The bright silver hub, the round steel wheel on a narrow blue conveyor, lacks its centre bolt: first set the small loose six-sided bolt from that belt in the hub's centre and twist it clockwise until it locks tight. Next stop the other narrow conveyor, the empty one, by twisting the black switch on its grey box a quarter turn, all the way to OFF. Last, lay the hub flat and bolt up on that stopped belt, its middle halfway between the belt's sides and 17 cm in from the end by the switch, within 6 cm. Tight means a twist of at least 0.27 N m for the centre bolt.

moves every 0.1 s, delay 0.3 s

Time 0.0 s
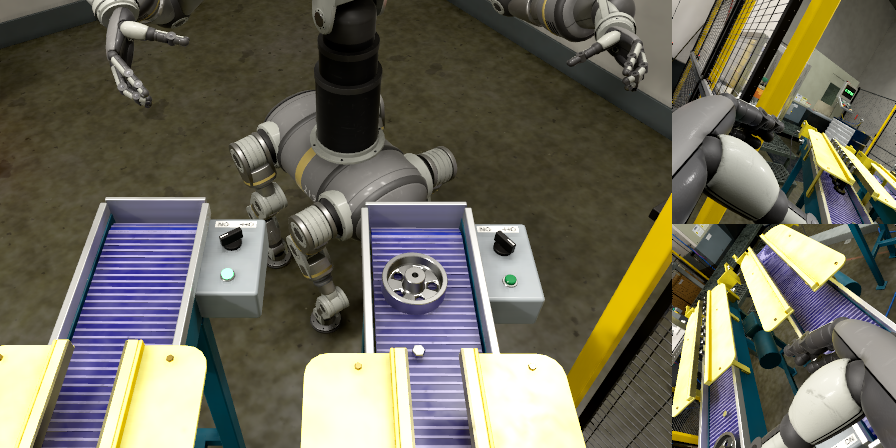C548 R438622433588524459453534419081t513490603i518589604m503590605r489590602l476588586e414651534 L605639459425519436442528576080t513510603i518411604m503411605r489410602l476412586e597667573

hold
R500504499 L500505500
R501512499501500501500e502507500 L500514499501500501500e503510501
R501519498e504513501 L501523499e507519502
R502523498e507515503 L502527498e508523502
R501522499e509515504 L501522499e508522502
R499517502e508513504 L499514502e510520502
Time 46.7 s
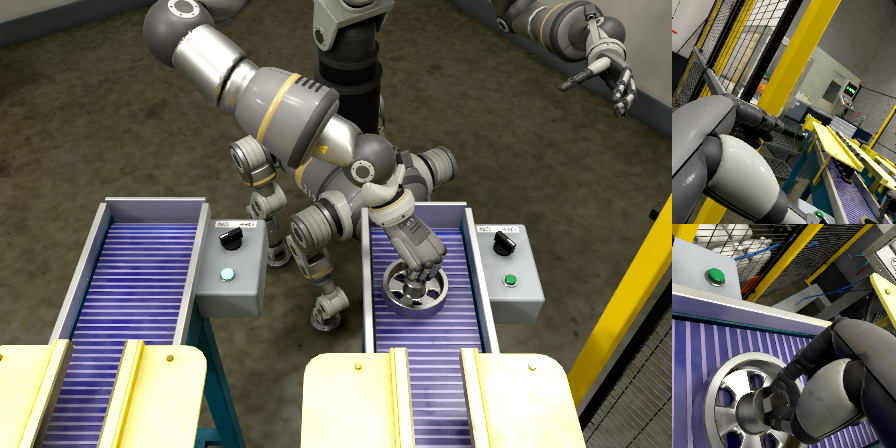C548 R530681387500600500568500427003t503527603i515546605m506538553r492535547l482535543e447610434 L605652459425519436442528576080t513510603i518411604m503411605r489410602l476412586e603679575

R501500500500551500500i506472484
R501500500500554501500e539504489
R501500500500555501500t508535482i506472484
R501499500500555501500t500533483e545507492
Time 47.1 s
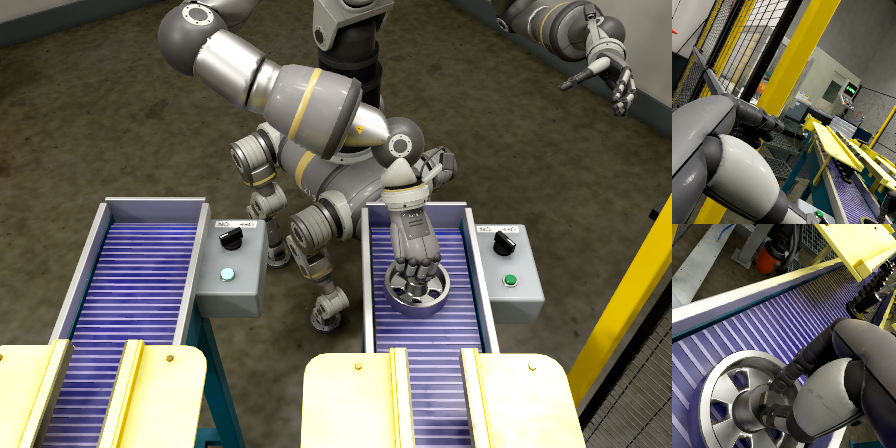C548 R530680387501600500519500402006t513525605i514547606m506538553r492536547l482535543e451611432 L605652459426519436442528576080t513510603i518411604m503411605r489410602l476412586e603679575

R500499500500552501500t494530485i507471484
R500499500500542501500
R500499501501530500500t491529486i507471483
R500499501501516500500
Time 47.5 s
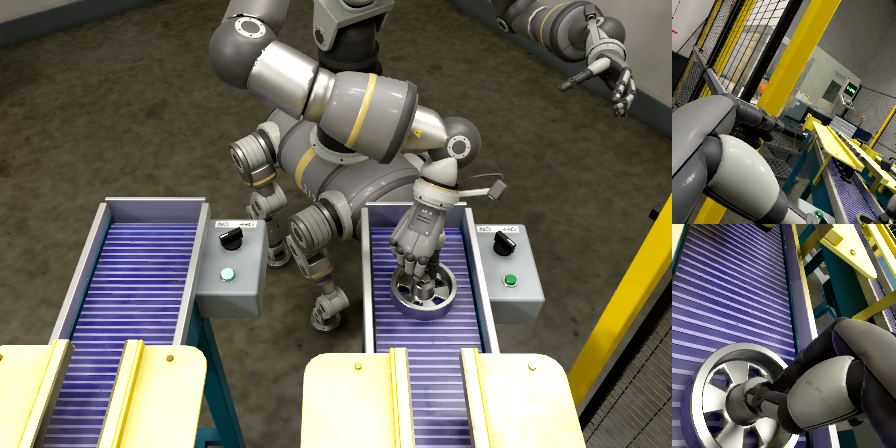C548 R531681386500600500442500418001t528529603i513547606m506538553r492536547l482535543e468614428 L605652459425519436442527576080t513510603i518411604m503411605r489410602l476412586e603679575

R500499501t490529486i507470482
Re501496499
Rt489529486
hold
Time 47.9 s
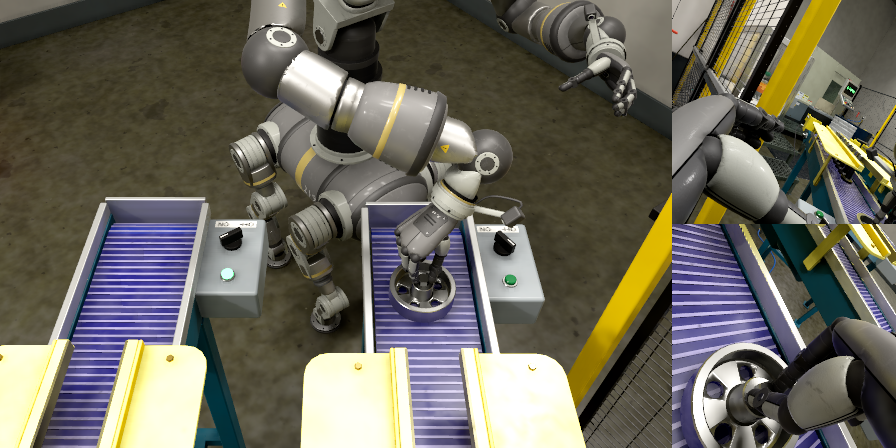C548 R531681386500600500416500445001t527529603i513547606m506538553r492536547l482535543e479617428 L605652459426519436442528576080t513510603i518411604m503411605r489410602l476412586e603679575

Rt491521492i505477489
Rt497506499i501493498
Rt501500500i500501500
Rt500500499
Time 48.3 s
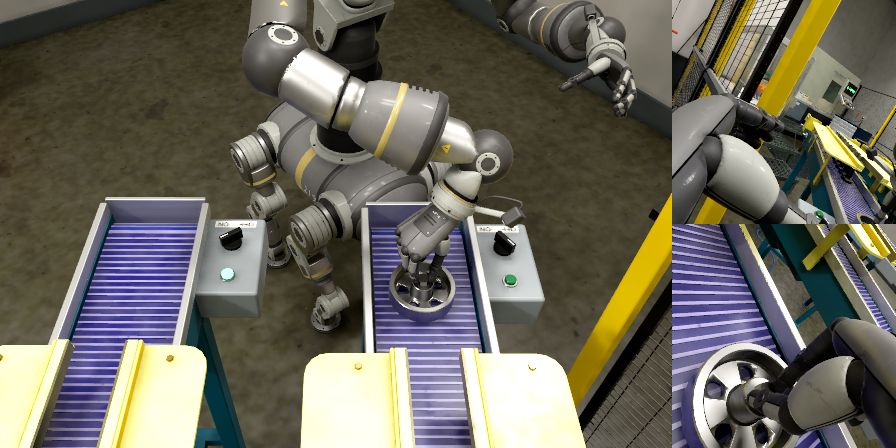C548 R531681386500600500417500445002t526529604i513548606m506538553r492536547l482535543e479616427 L605652459425519436442528576080t513510603i518411604m503411605r489410602l476412586e603679575

Rt500500499
Rt499499500i500500499
R500500500500497500500t499497500i500502499
R500499500500489500500t494493501i499508499m500500502r500499502l500499502
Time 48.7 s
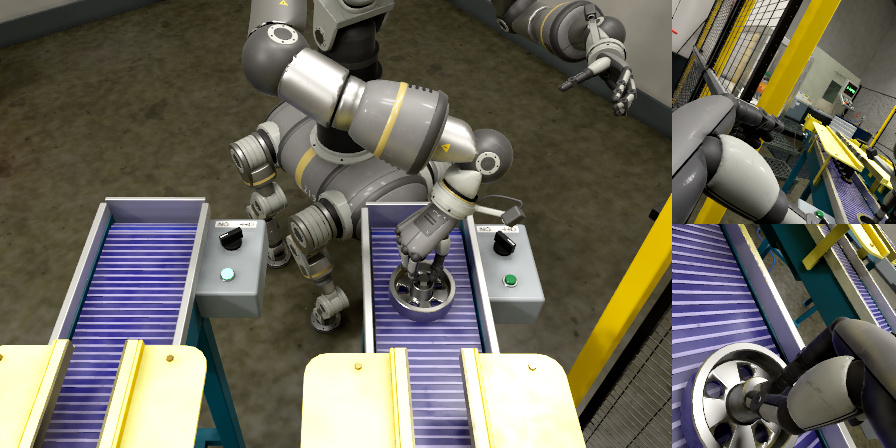C548 R531680387500600500417500445005t527527604i513550606m506538553r492536547l482535543e479616427 L605652459425519436442528576080t513510603i518411604m503411605r489410602l476412586e603679575

R500499499500479500500t489491501i499511499m500499505r500499503l500498504
R501500499500466500500t489494501i499508500m500499504l500499503
R501501499500457499500t492499500i500503500m500499506r500499505e467491503
R500500499500453499500m500500505l500500501
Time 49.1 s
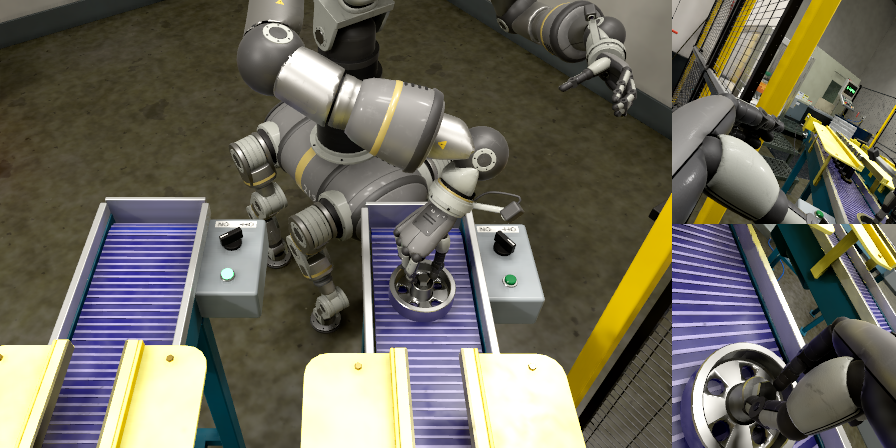C548 R531680387500600500423500436011t524522604i513555605m506538554r492535548l482534544e478616427 L605652459425519436442528576080t513510603i518411604m503411605r489410602l476412586e603679575

R501499499500452500500t497501500r500499504l500500501
R501500500500452500500i500499500l500500501e465495508
R501500499500453499500r500500502l501500501
R501499499500453499500l501500501
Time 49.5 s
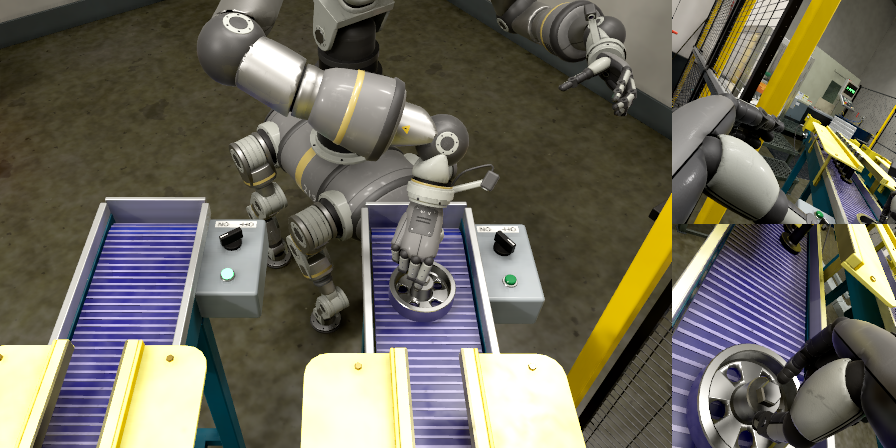C548 R531680386499600500487500401017t514519604i512560605m506537561r492534554l481533547e461612429 L605652459425519436442528576080t513510603i518411604m503411605r489410602l476412586e603679575

R500500499500454499500m500500501l500500501e480492507
R500500498500461500500l500500501
R501499498500468500500l500500501
R501500499501471500500l500500501
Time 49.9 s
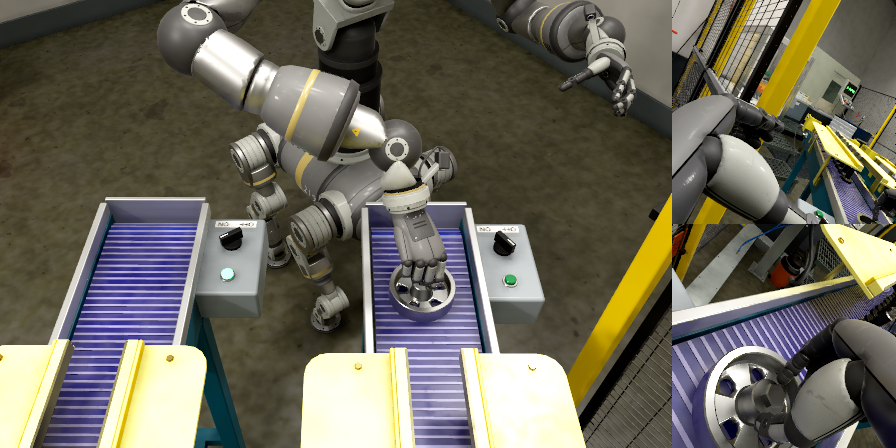C548 R532680386500600500555500416016t513519605i512560605m506537562r492534556l482533548e449610433 L605652459425519436442528576080t513510603i518411604m503411605r489410602l476412586e603679575

R500500499500473499500
R500500499500476499500l500500501e502501499
R500500499500484500500
hold
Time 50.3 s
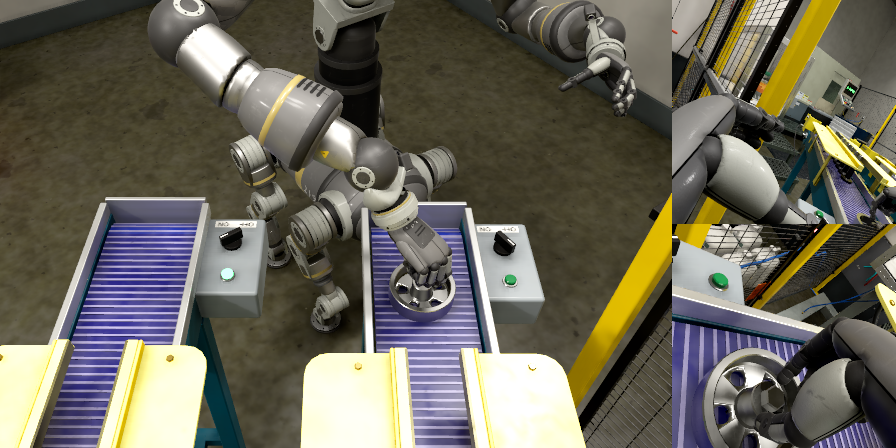C548 R532680385500600500583500445016t513519605i512560605m506537562r492534556l482533549e448608433 L605652459425519436442528576080t513510603i518411604m503411605r489410602l476412586e603679575

R500500501
hold
R500500500500499500500t500502500
R500500500500494500500t500505500i500496500
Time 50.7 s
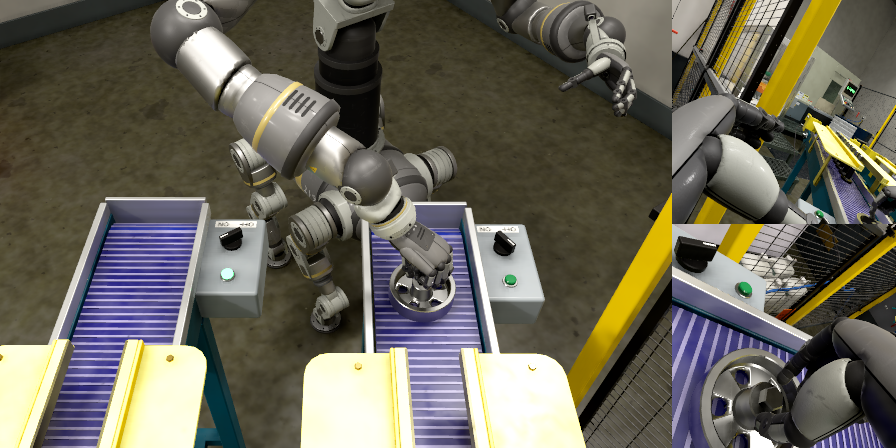C548 R532680385500600500592500461016t513519605i512560605m506537562r492534556l482533550e449609433 L605652459425519436441528576080t513510603i518411604m503411605r489410602l476412586e603679575

R500500500500487500500t500505500
R500501500500482500500t500505500i500496500
R500501500500482500500t500505500i501496500
R501500500500486500500t500505500i501496500
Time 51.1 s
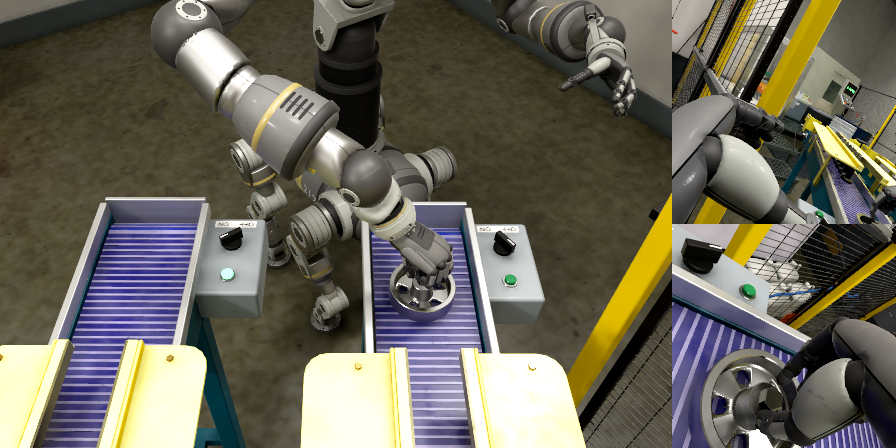C548 R532680385500600500596500471011t513523605i512557605m506537562r492534556l482533550e449611433 L605652459425519436442528576080t513510603i518411604m503411605r489410602l476412586e603679575

R501500500500492500500t499500500i500496500
R501500500500497500500t500500499i500496500
R500500500500499500500i500495500
Rt501510497i501494498r500500499
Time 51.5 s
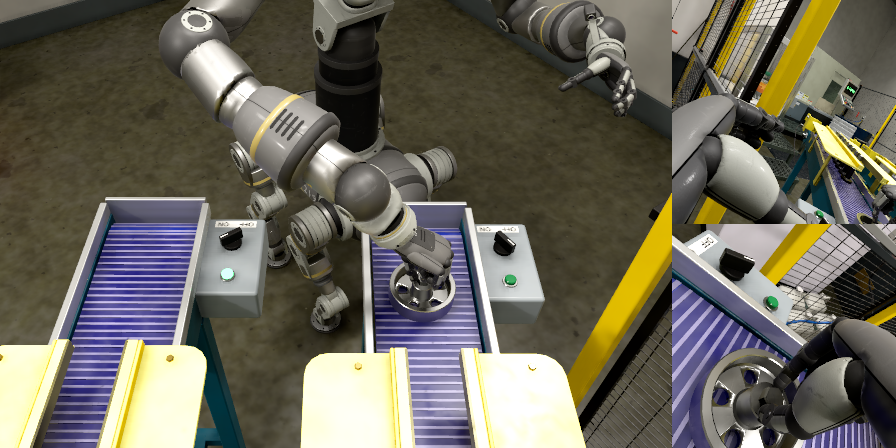C548 R532680385500600500600500490007t513525605i513553605m506537562r492534556l482533550e451613432 L605652459425519436442528576080t513510603i518411604m503411605r489410602l476412586e603679575

Rt501520494i502486494m500500497r500500498l501500498
Rt502528489i504478489r500500497
R500500500
Ri504477489m500500497r500500498l500500498
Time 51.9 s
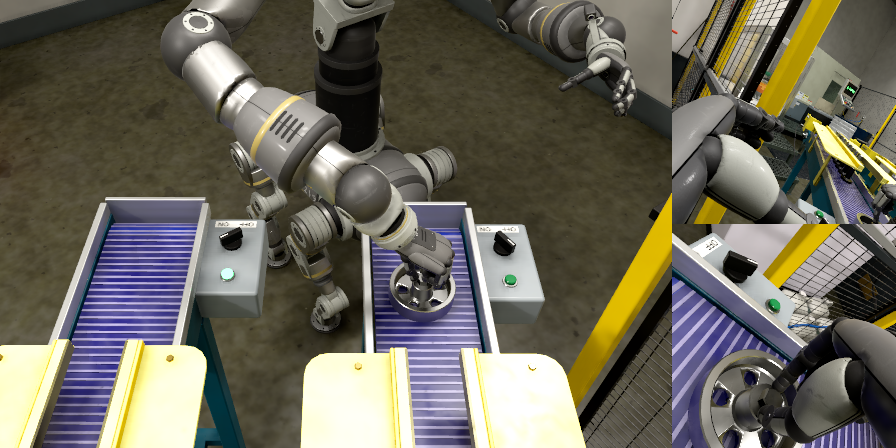C548 R532680385500600500600500492005t513526604i513551605m506537562r492534555l482533550e451614432 L605652459425519436442528576080t513510603i518411604m503411605r489410602l476412586e603679575

Rr500500498
Rm500500497r500500498l500500498
Rm500500497r500500498l500500498
Rt503527488i503475488r500500498
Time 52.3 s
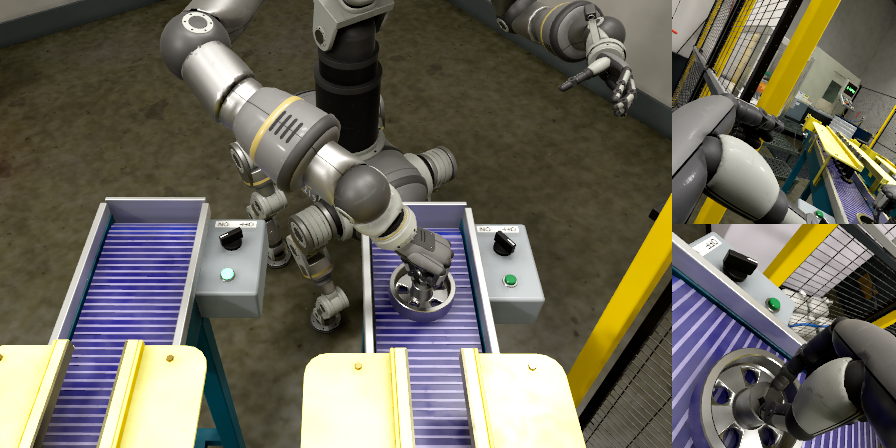C548 R532680385500600500600500491004t513527604i515551605m506537558r492534552l482533547e451614432 L605652459425519436442528576080t513510603i518411604m503411605r489410602l476412586e603679575

R501502500t504533484i505470483m500500498r500500498l500501498
R501504500t504533483i505470482m500500498r500501498
R500505500t504534482
R500506500m500501498r500501499l500501499
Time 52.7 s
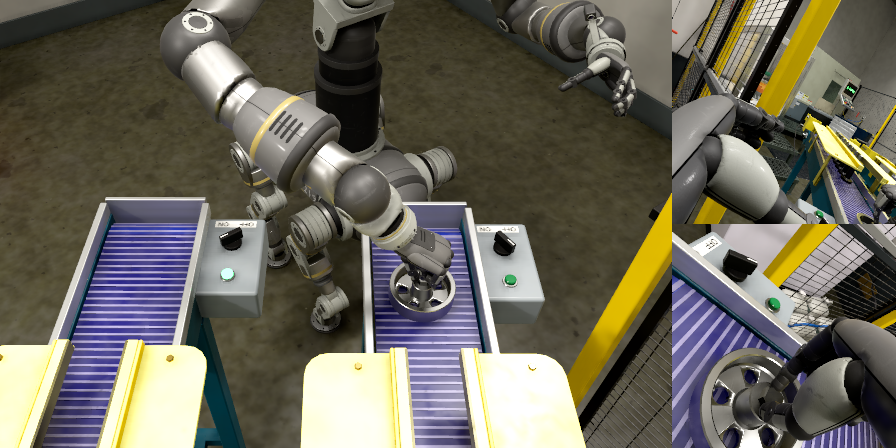C548 R532680385500600500600500491004t513527604i514551605m506537555r492534550l482533545e451614432 L605652459425519436442528576080t513510603i518411604m503411605r489410602l476412586e603679575

R500507500
hold
R500507500r499501499
hold
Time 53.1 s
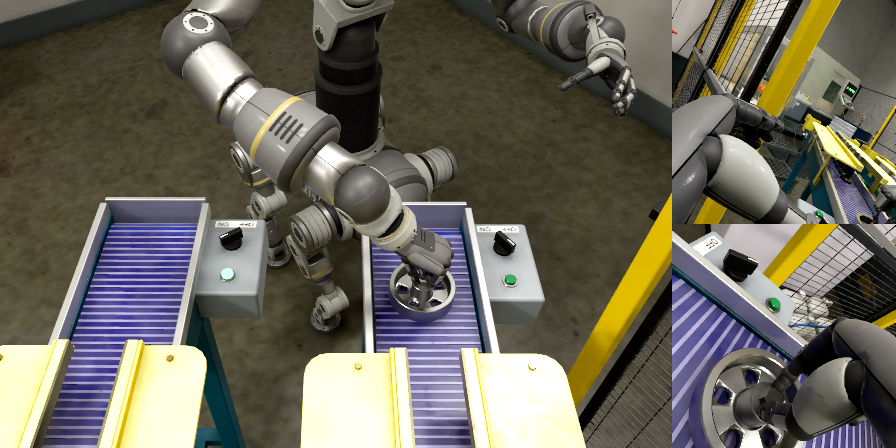C548 R532681385500600500600499491004t513527604i513550605m506538553r492535548l482535543e452614432 L605652459425519436442528576080t513510603i518411604m503411605r489410602l476412586e603679575

hold
R500507500500504501500
R500508500500516501500
R500508500501525500500
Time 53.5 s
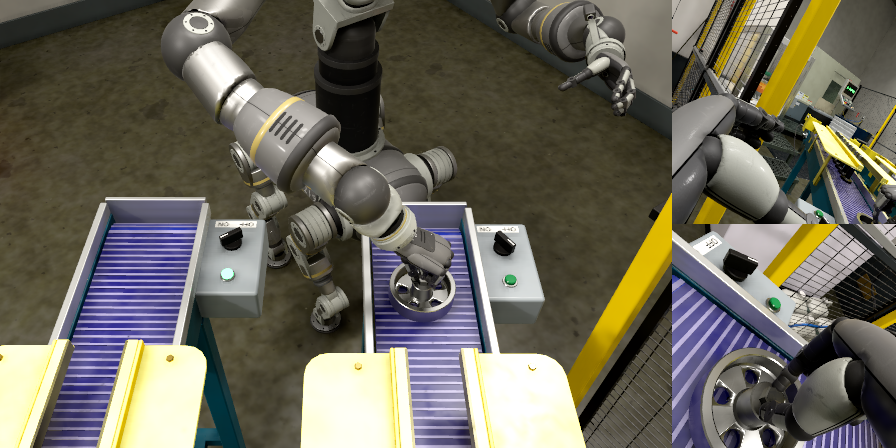C548 R532681385501600500600499491004t513527604i513550604m506538552r491535547l482535543e452614432 L605652459425519436442528576080t513510603i518411604m503411605r489410602l476412586e603679575

R499507500501528500500
R499507500500527500500t509535482i506472484r500501499
R499507499500523500500
R499508499500519500500
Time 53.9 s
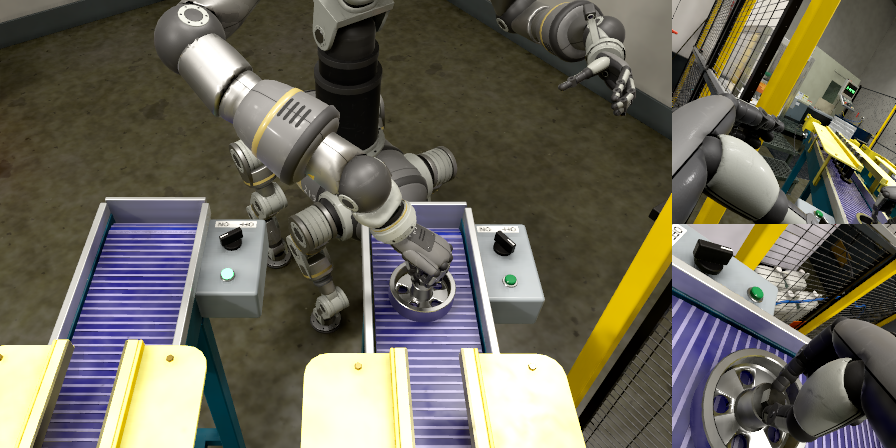C548 R532681385500600500594500466004t509527604i514549604m506538552r491535547l482535543e450612432 L605652459425519436442528576080t513510603i518411604m503411605r489410602l476412586e603679575

R498508499501517501500t514535482i505473485
R498508499501516501500
R498508499500517501500t516535482
R499508500500517500500
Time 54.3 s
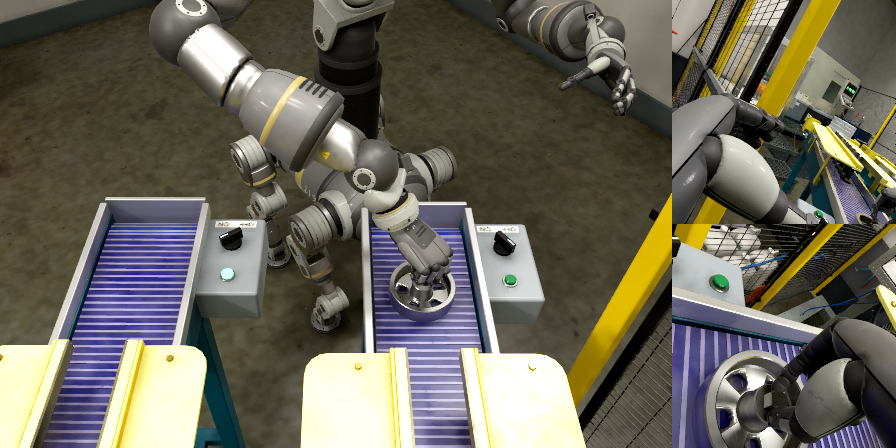C548 R533681386501600499579499438003t505528603i514548604m506538552r491536547l482535543e449608433 L605652459425519436442528576080t513510603i518411604m503411605r489410602l476412586e603679575

R499508500501517500500
R499508500501517501500t518535481
R499508500500516501500
R499508501500516501500
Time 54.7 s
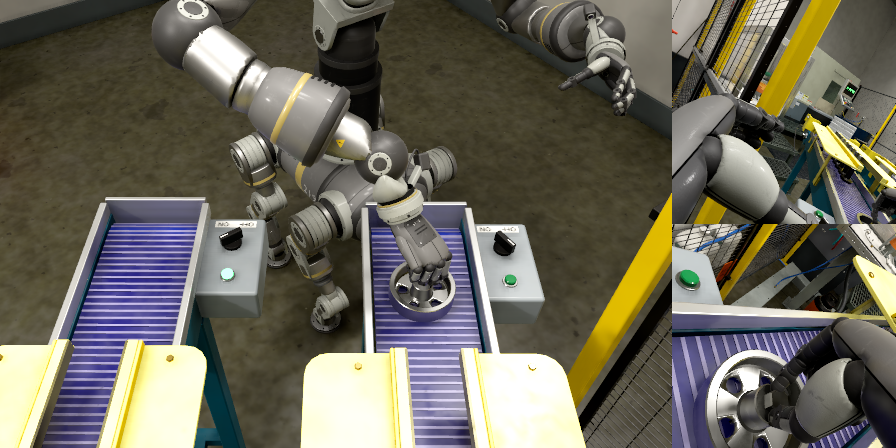C548 R533681386501600499562499421003t505528603i515548604m506538552r491536547l482535543e449609432 L605652459425519436442528576080t513510603i518411604m503411605r489410602l476412586e603679575

R500507501501517500500
R500508501501517500500t518535481i505473485
R500508501501517501500
R500507501501517501500
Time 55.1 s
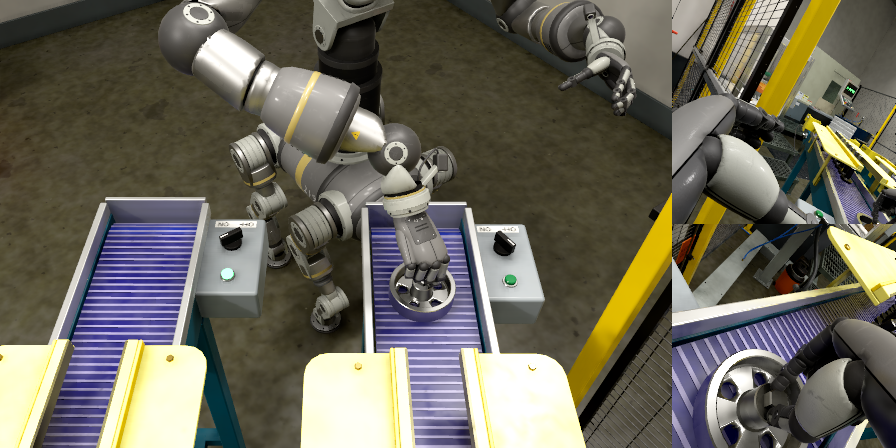C548 R533681385500600499541499409003t506528604i515549604m506538552r491536547l482535543e452611432 L605652459425519436442528576080t513510603i518411604m503411605r489410602l476412586e603679575

R500507501501517500500t520535480
R500507501500514500500
R500507501500508501500
hold
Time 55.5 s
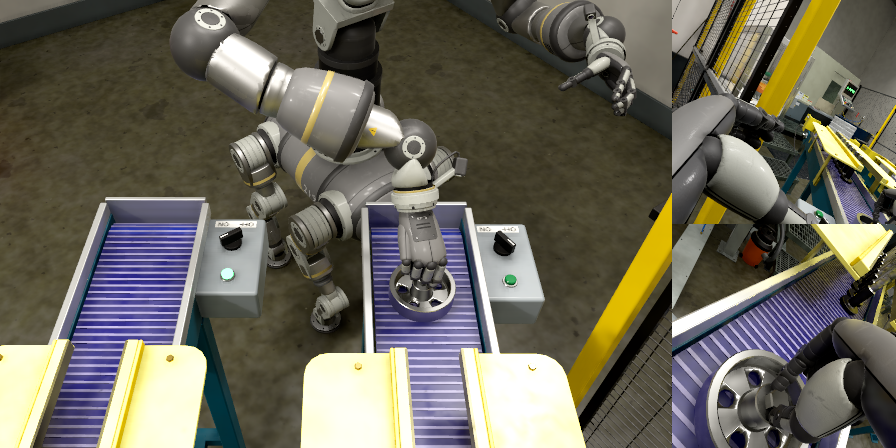C548 R533681385500600500517500402003t505528603i514549604m506538552r491536547l482535543e455612431 L605652459425519436442528576080t513510603i518411604m503411605r489410602l476412586e603679575

R499507501
hold
R499508501
hold
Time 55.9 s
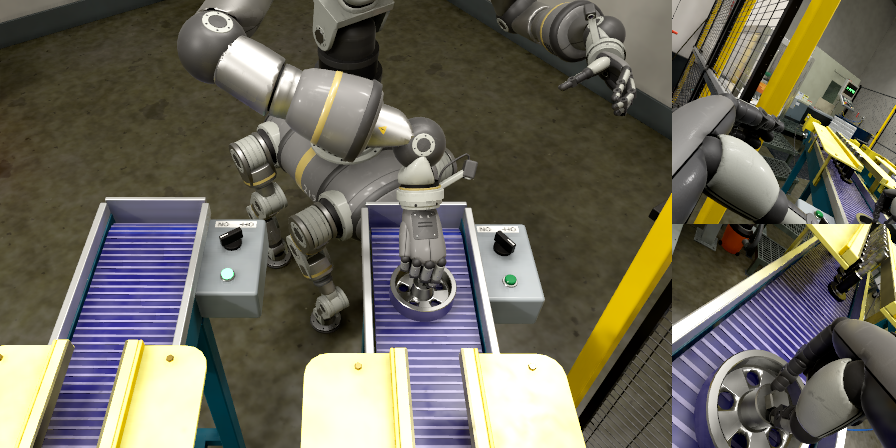C548 R533681385500600499508499400003t505528603i514549604m506538552r491536547l482535543e458613430 L605652459425519436442528576080t513510603i518411604m503411605r489410602l476412586e603679575

R499509501501503500500
R499510501501507500500
R499510501501511501500
R500510501502513501500
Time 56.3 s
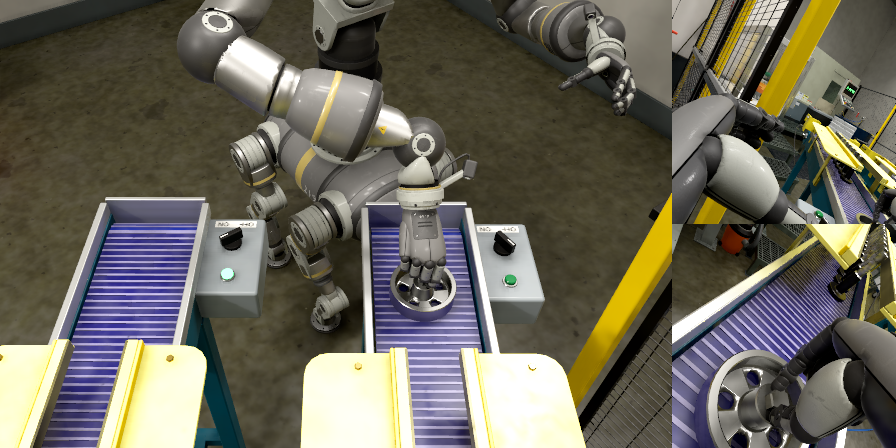C548 R533681385500600499508499400003t505528603i514549604m506538552r491536547l482535543e458613430 L605652459425519436442528576080t513510603i518411604m503411605r489410602l476412586e603679575

R499510501502511501500
hold
hold
R499510501501502501500
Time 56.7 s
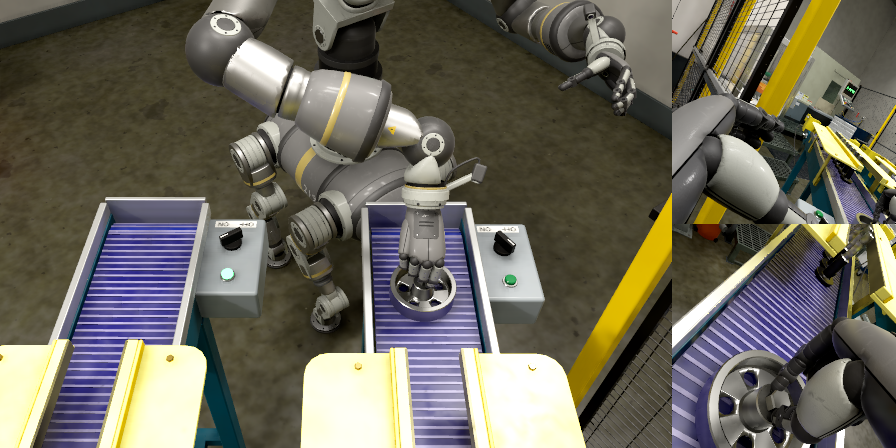C548 R533681385501600499493499400002t503529603i515549604m506538552r491536547l482535543e460614429 L605652459425519436442528576080t513510603i518411604m503411605r489410602l476412586e603679575

R499510501501507501500
R499510501501513501500
R499510501502511501500
R499510502
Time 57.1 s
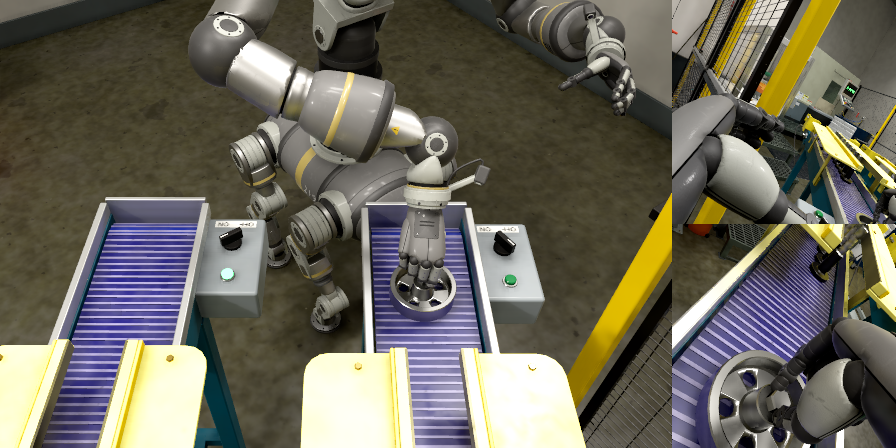C548 R533681385501600499488499401002t502529603i515548604m506538552r491536547l482535543e462614429 L605652459425519436442528576080t513510603i518411604m503411605r489410602l476412586e603679575

hold
hold
Rt524533482i504475486
R499509502501495501500t524530486i503478489
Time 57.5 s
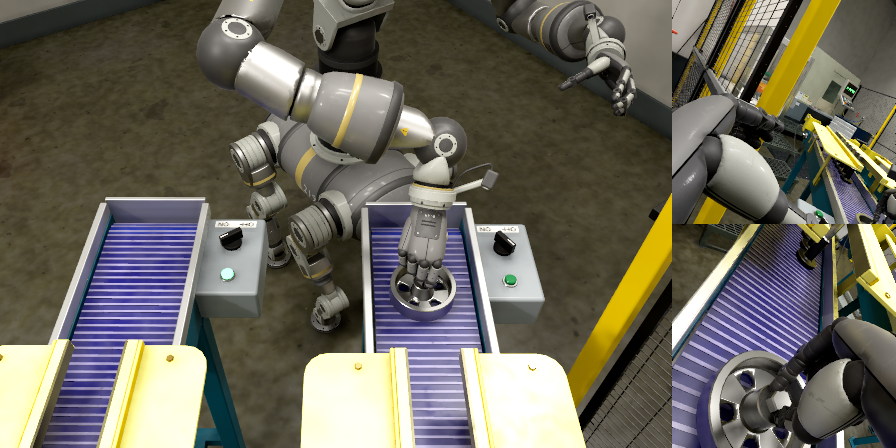C548 R533681385501600499479499402001t501529602i515548604m506538552r491536547l482535543e464615429 L605652459425519436442528576080t513510603i518411604m503411605r489410602l476412586e603679575

R498509502501487501500t524528487i503480490
R498509501502483500500t523526489i502481491
R498509501502482501500t521525490i502482492
R498509501501482501500t520525490i502483493
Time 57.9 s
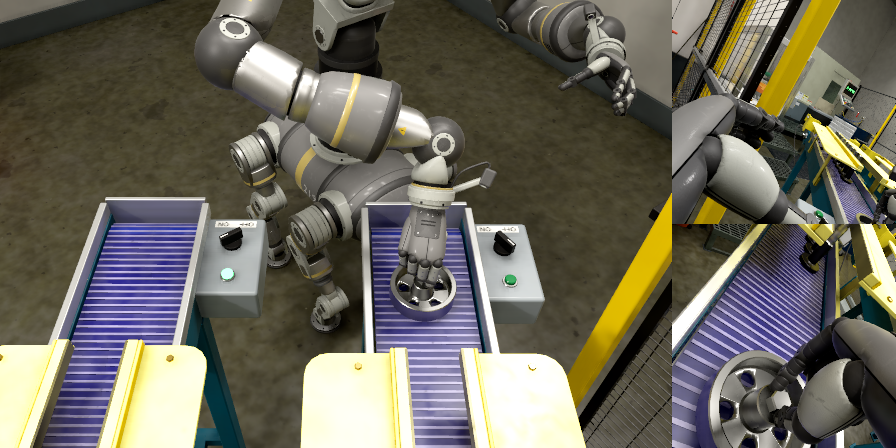C548 R533681385500600498485498401002t502529602i515548604m506538552r491536547l482535543e463615429 L605652459425519436442528576080t513510603i518411604m503411605r489410602l476412586e603679575

R499509501501482500500t518524490
R500509500501482500500i500482492
R501509500501482500500t515523491i499481491
R501509501501487501500
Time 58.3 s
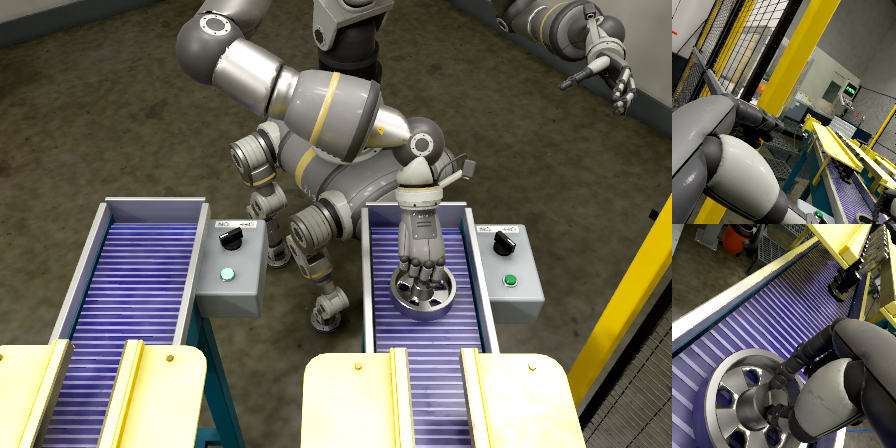C548 R532681386500600499515499401003t508528604i518549605m506538552r491536547l482535543e455614431 L605652459425519436442528576080t513510603i518411604m503411605r489410602l476412586e603679575

Ri500482492
Ri501484493
R500509501
Rt510520492i499483492
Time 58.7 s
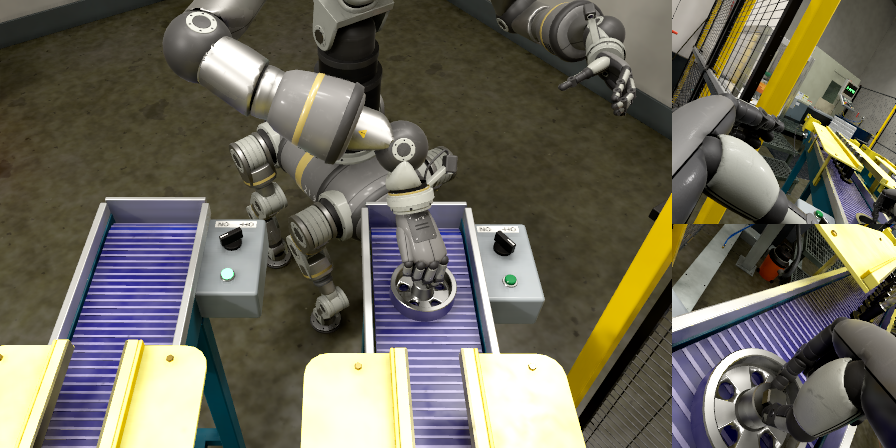C548 R533681385500600499533499406005t510526604i515549605m506538552r491536547l482535543e453614432 L605652459425519436442528576080t513510603i518411604m503411605r489410602l476412586e603679575

R499507500t505509498i503492498
R499505501t501501500i504499501
R499504501t501500500i504500501
Rt501500500i502501500
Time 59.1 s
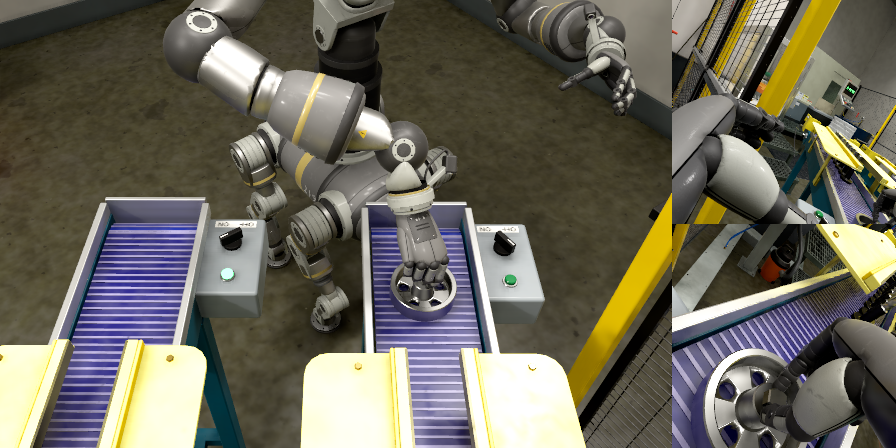C548 R533681385500600499533499406006t511526605i513550604m506538552r491536547l482535543e452614432 L605652459425519436442528576080t513510603i518411604m503411605r489410602l476412586e603679575

Rt501500500i501501500
R500504501t501498500i501503500
R500500501t501493499i501507500m500499502r500500501l500500501
R500496501t502491499i499512500m500499506r500499503l500498502
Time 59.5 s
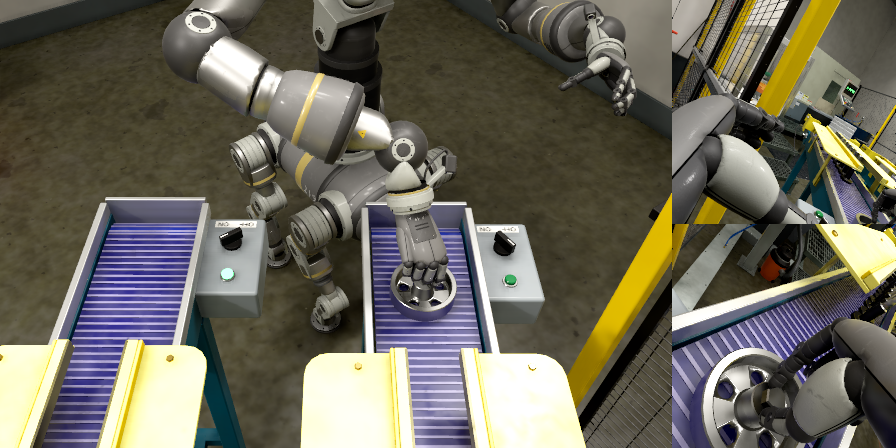C548 R532681385500600499533499406008t511524605i517551605m506538552r491536547l482535543e452614432 L605652459425519436442528576080t513510603i518411604m503411605r489410602l476412586e603679575

R500487500t501495500i497510501m500498506r500497504l501497503
R500480500i496504500m499499506r500498505l500499503
R500481500t500501500i497499500m499500504r500500503l500500502e498490501
R500487500i498498500m500501503r500500502l500500502e499492500
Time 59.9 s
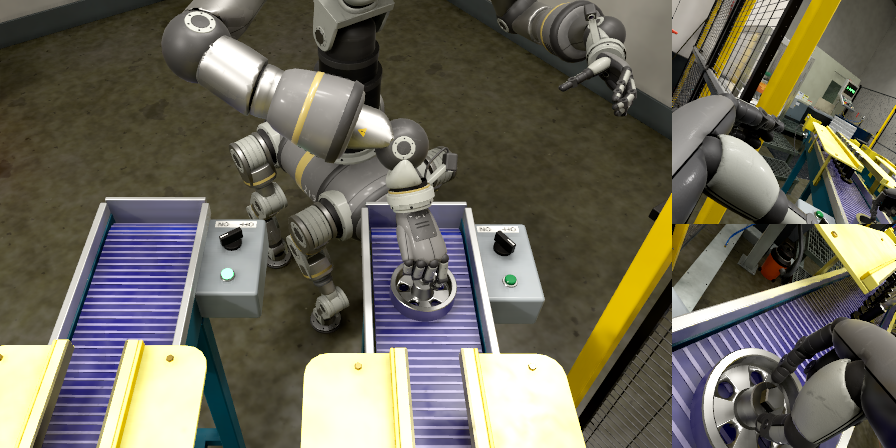C548 R532680386500600500533500406018t512517604i517560605m506537556r491535549l482534544e452613432 L605652459425519436442528576080t513510603i518411604m503411605r489410602l476412586e603679575

R500493499t500501500r500500502e499496500
Rm500500501r500499502
Rr500500502l501500501
Rl501500501
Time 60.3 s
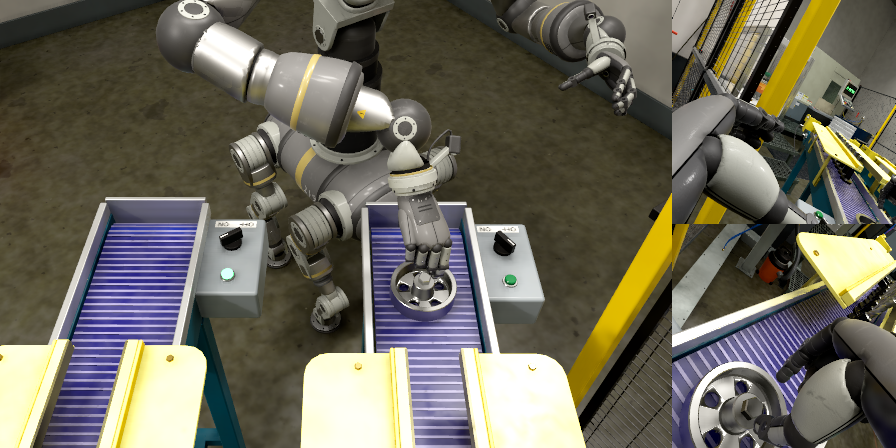C548 R532672386500600500533500406019t513518604i513561605m505537561r491534553l482533548e451610432 L605652459425519436442528576080t513510603i518411604m503411605r489410602l476412586e603679575

Rr500500501l501500501
Rr500500501l500500501
Rl500500501
R501502500
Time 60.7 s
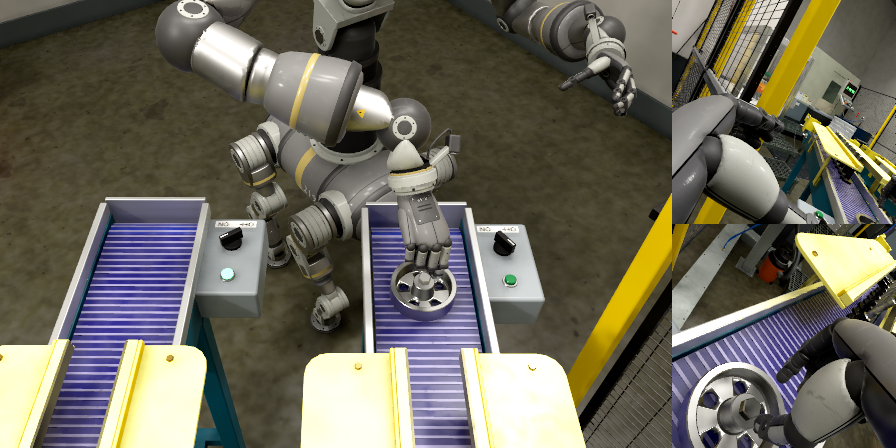C548 R532672386500600500533500406018t513518604i513561605m505537562r492534555l482533549e451610432 L605652459425519436442528576080t513510603i518411604m503411605r489410602l476412586e603679575

hold
hold
hold
hold
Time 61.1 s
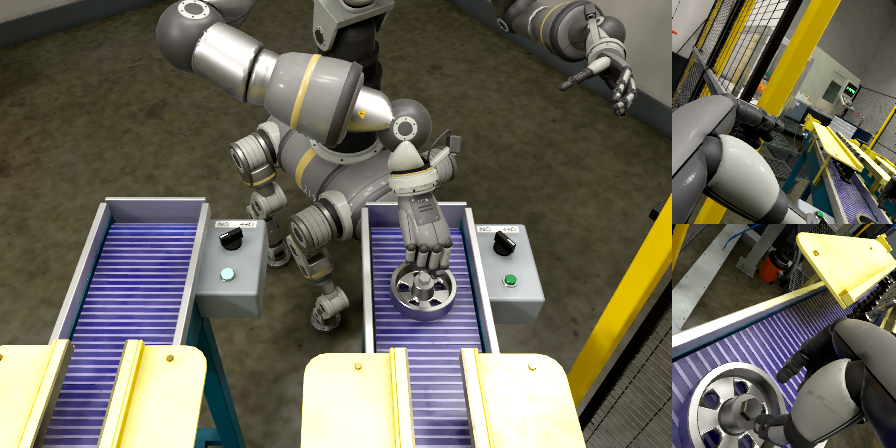C548 R533672386500600500533500406018t513518604i513561605m505537562r492534556l482533550e451610432 L605652459425519436442528576080t513510603i518411604m503411605r489410602l476412586e603679575

Rt500498500i500503500m500500502
Rt500491501i500511501m499502514r500499507l501499503
Rt500480501i501518501m498518534r499506529l501499517
Rt500476499i502521499m498538539r496533545l498515537
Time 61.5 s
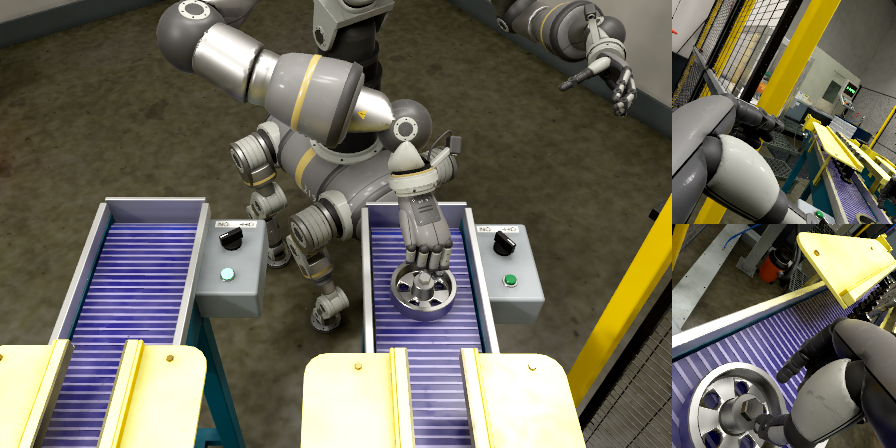C548 R533672386500600500533500406019t513518604i513561606m505536562r492534556l482533550e451610432 L605652459425519436442528576080t513510603i518411604m503411605r489410602l476412586e603679575

Rt500480498i502517498m499546528r498553537l494545536
Ri504511498m500537510r499549517l493551520
Ri503505499m500520501r501525502l496538500
Rr501511498l499518494
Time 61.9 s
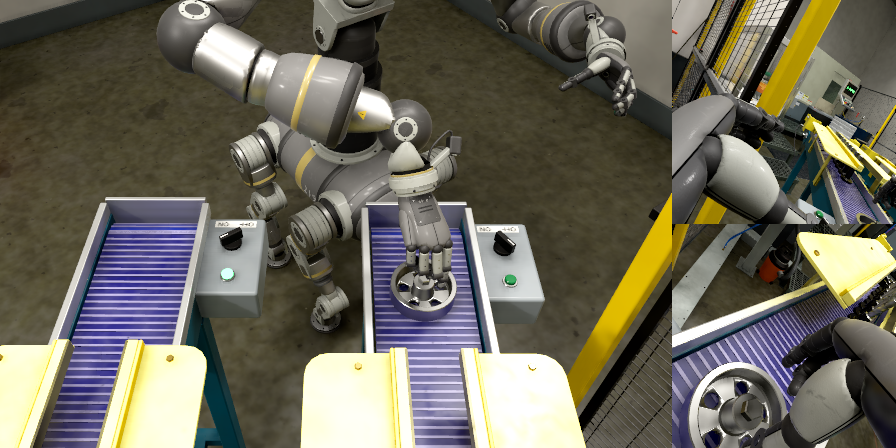C548 R533672386500600500533500406062t513497605i514582606m503561601r490549595l482537579e451610432 L605652459425519436442528576080t513510603i518411604m503411605r489410602l476412586e603679575

Rt500504501i500499500m500500499r500502499l500496501
R497497501t500508501i500496501m500495499r500497499l501493503
R492493503501499501500t500511501i500493501m500491500r500492500
R484486506501498502500t500511500i500491500m500490500r500490500l500495502
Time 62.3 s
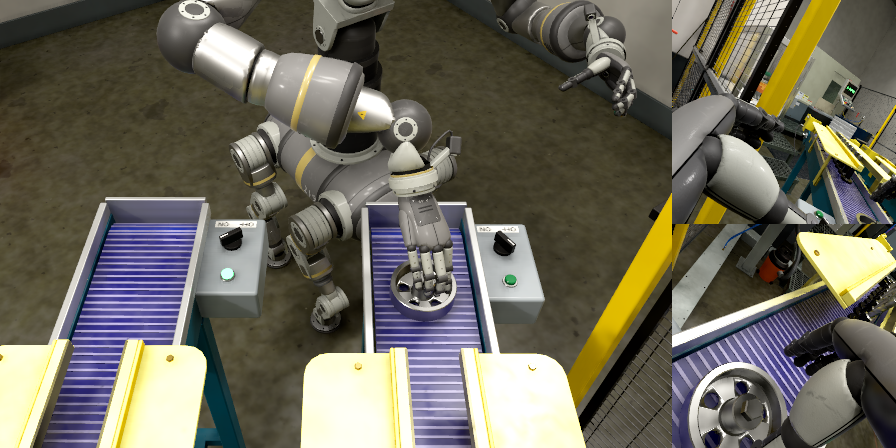C548 R533672385500600500533500406081t513490603i518589604m503588605r490588602l476584588e451610432 L605652459425519436442528576080t513510603i518411604m503411605r489410602l476412586e603679575

R476480508501497503500t500511500i500490500m500489500r500489500l500493501
R468478511501496504500t500511500i500490500m500489500r500489500l500490501
R461480514502496505500t500511500i500489500m500489500r500489500l500489500
R456486515502495506500t500506500i500489500m500489500r500489500l500497500
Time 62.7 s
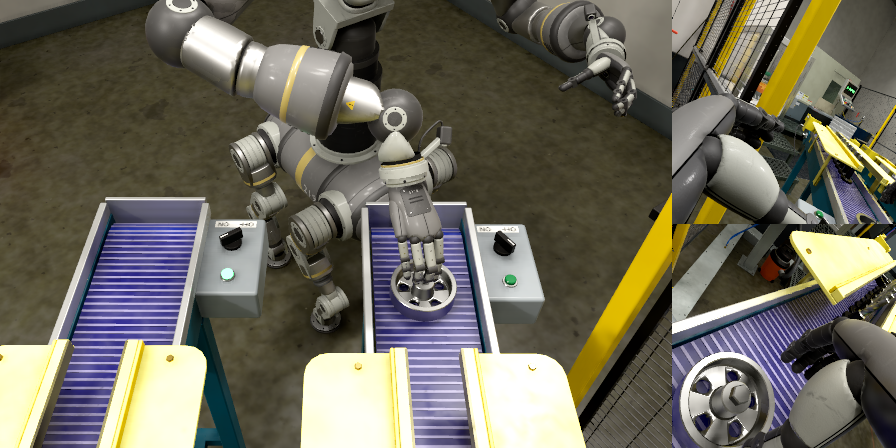C548 R526666388497600501535502406061t513504604i517578605m503577605r490577602l477574592e444608435 L605652459425519436442528576080t513510603i518411604m503411605r489410602l476412586e603679575

R453492516502495506500t500504500i500489500m500495500r500495500l500497500
R451497517502495506500t500503500i500495500m500495500r500495500l500498500
R450499517502495506500t500503500i500496500m500497500r500497500
R450500517501495506500t500504500m500497500
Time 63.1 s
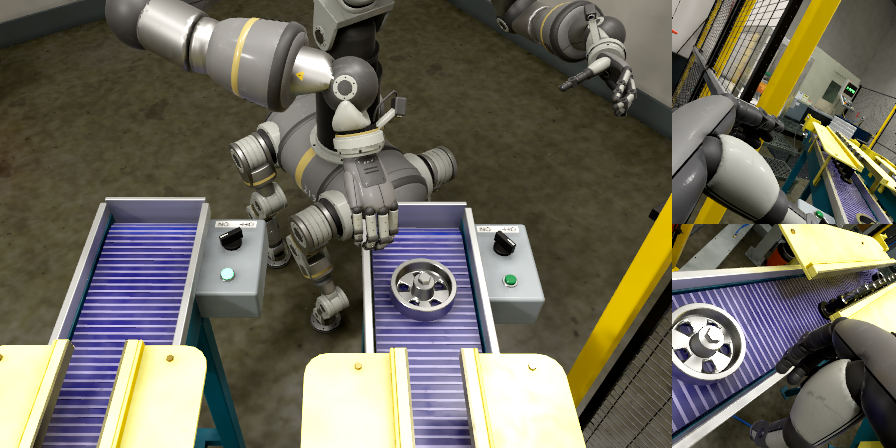C548 R510660393490599502541506409040t513513604i517566605m503565605r490565602l477565592e433606441 L605652459425519436442528576080t513510603i518411604m503411605r489410602l476412586e603679575

R451501517501495506500t500504500i500497500m500499500
R452502517501496506500t499500500i500499500l500501500
R452503516501496506500t500501500l500500499e475507537
R456509515501496505500i500501500e480509536
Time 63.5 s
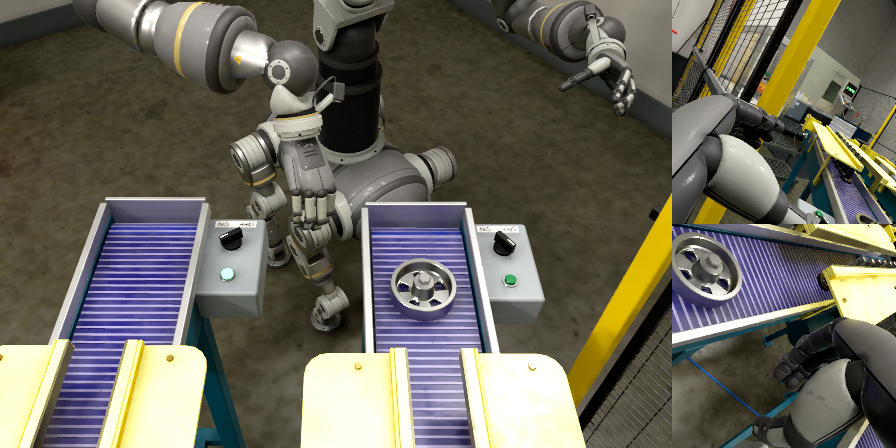C548 R487660401481598503547511412032t513517604i517561605m503561605r490562602l477563592e417608455 L605652459425519436442528576080t513510603i518411604m503411605r489410602l476412586e603679575

R462516513501496504500e484507532
R471521510501497504500e489505524
R478523508e493502517
R485520505501499502500l500500501
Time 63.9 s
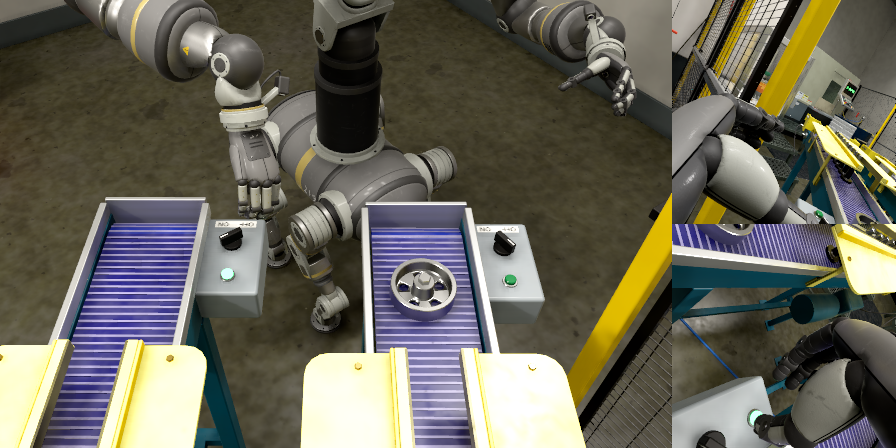C548 R467663407473596502551516416030t513518604i517560605m503561605r490562602l477563591e405611472 L605652459425519436442528576080t513510603i518411604m503411605r489410602l476412586e603679575

R491513503
R496507502
hold
hold
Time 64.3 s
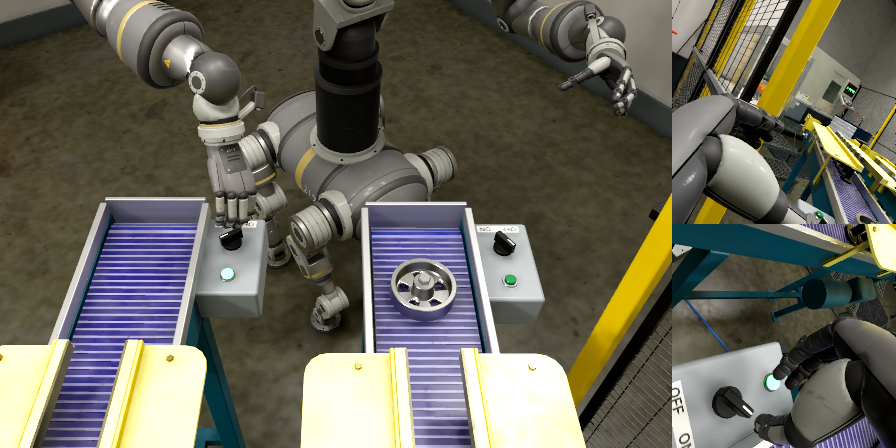C548 R458671410469595503553519417030t513518604i517561605m503561605r490562602l477563592e401612480 L605652459425519436442528576080t513510603i518411604m503411605r489410602l476412586e603679575

hold
hold
hold
R501499499
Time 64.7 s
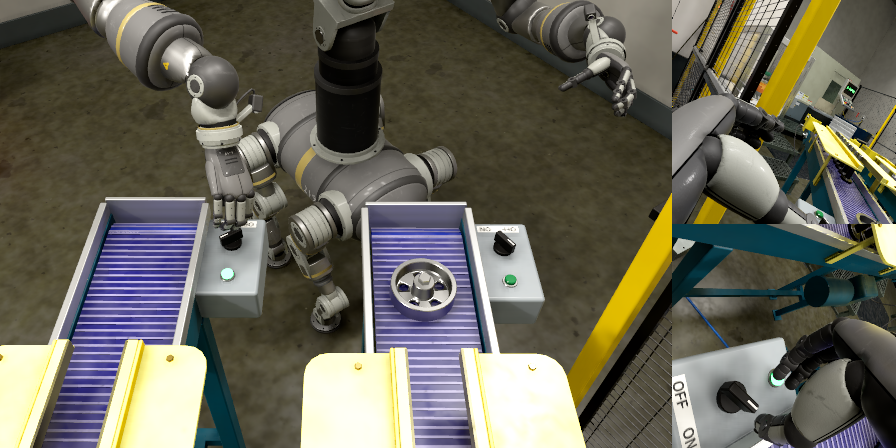C548 R458672411469595503553519417030t513518604i517561605m503561605r490562602l477563592e401612481 L605652459425519436442528576080t513510603i518411604m503411605r489410602l476412586e603679575

hold
hold
hold
R499504500t500502500i500498500m500497500r500498500l500499500
